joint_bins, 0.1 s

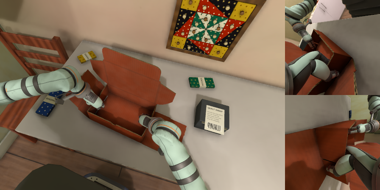R joints 28 39 -34 114 60 -69 -33, 479 -120 24, 62 -10 -78, 2 99 -11, 0, tips 12 30 104, 18 40 105, 3 41 104. L joints 41 43 -42 110 89 -86 -14, 436 112 27, 21 15 -97, 2 99 16, 0, tips 13 -29 104, 17 -38 104, 4 -39 105. Torso joints 255. Base. Camera 189 -165 659, 52 16 -84, 39 -92 6

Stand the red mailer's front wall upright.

121 127 128 132 114 139 120 0 128 128 128 128 128 128 128 128 128 128 128 128 128 128 128 128 0 128 128 128 128 128 128 128 128 128 128 128 128 128
